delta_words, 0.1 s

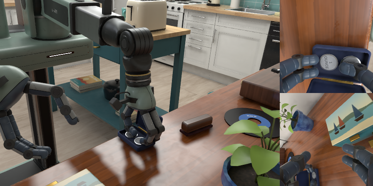R -135 254 379, 77 61 -18, -63 68 -37, 55, tips 0 -37 145, 12 36 147, -12 36 147. L 19 379 552, 9 99 -11, -62 14 77, 31, tips 0 29 130, 12 -20 131, -12 -20 131. Camera 1241, 2 41 91, 100 -4 0

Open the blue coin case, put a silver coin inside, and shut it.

R right 0 open 1t500500500i500500500m500500500 L close 1t500496500i500498500m500498500
